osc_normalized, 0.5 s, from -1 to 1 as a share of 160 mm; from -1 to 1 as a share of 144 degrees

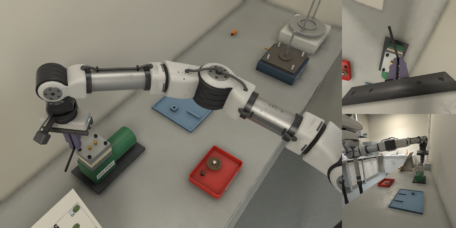R 857 255 171, -1 -2 -100, 89 46 -1, 4. Base. Camera 379 533 866, 36 -55 -75, -82 -57 3

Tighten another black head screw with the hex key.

[0.004, 0.000, 0.000, 0.000, 0.002, -0.024, 1.00, 0.000, 0.000, 0.000]
